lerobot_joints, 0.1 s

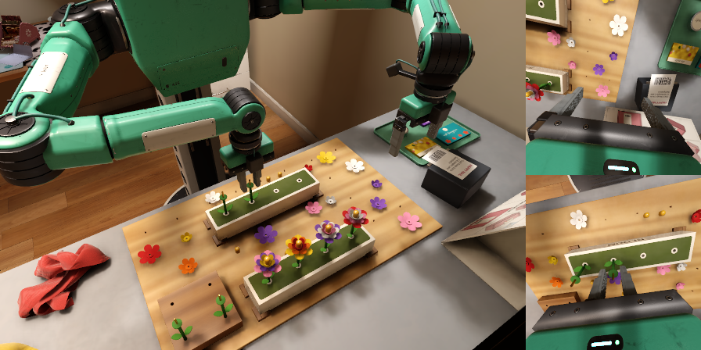R joints 87 25 -96 111 -95 85 -94, 486 -35 126, -1 0 -100, -1 100 0, 25. L joints 95 50 -94 92 93 -89 42, 634 316 205, 0 0 -100, 0 100 0, 110. Torso joints 639. Base. Camera 1005 -261 709, -64 32 -70, 49 87 -5
{"right_j1.pos": 86.6, "right_j2.pos": 25.0, "right_j3.pos": -95.8, "right_j4.pos": 111.1, "right_j5.pos": -95.4, "right_j6.pos": 84.6, "right_j7.pos": -93.9, "right_grip.pos": 23, "left_j1.pos": 94.8, "left_j2.pos": 50.4, "left_j3.pos": -94.2, "left_j4.pos": 92.1, "left_j5.pos": 92.9, "left_j6.pos": -89.3, "left_j7.pos": 41.6, "left_grip.pos": 100, "t1.pos": 638.8, "forward.pos": 0.0, "left.pos": 0.0, "turn_left.pos": 0.0}

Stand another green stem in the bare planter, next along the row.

{"right_j1.pos": 86.6, "right_j2.pos": 25.0, "right_j3.pos": -95.8, "right_j4.pos": 111.1, "right_j5.pos": -95.4, "right_j6.pos": 84.6, "right_j7.pos": -93.9, "right_grip.pos": 29, "left_j1.pos": 94.8, "left_j2.pos": 50.4, "left_j3.pos": -94.2, "left_j4.pos": 92.1, "left_j5.pos": 92.9, "left_j6.pos": -89.3, "left_j7.pos": 41.6, "left_grip.pos": 100, "t1.pos": 638.8, "forward.pos": -0.2, "left.pos": 0.1, "turn_left.pos": 0.0}
